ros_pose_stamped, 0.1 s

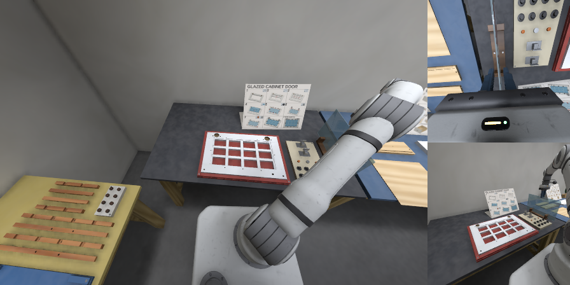R 516 -536 220, -1 -1 -100, 6 100 -1, 20. Base. Camera 0 152 738, 63 2 -78, 3 -100 0
pose: {position: {x: 0.5156, y: -0.5361, z: 0.2197}, orientation: {x: -0.032, y: -0.999, z: 0.006, w: 0.005}}
gripper: {position: 0.0204}
base: {forward: 0.0000, left: 0.0000, turn_left: 0.000}

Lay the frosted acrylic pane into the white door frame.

pose: {position: {x: 0.5157, y: -0.5361, z: 0.2035}, orientation: {x: -0.032, y: -0.999, z: 0.006, w: 0.004}}
gripper: {position: 0.0124}
base: {forward: -0.0001, left: 0.0000, turn_left: 0.000}
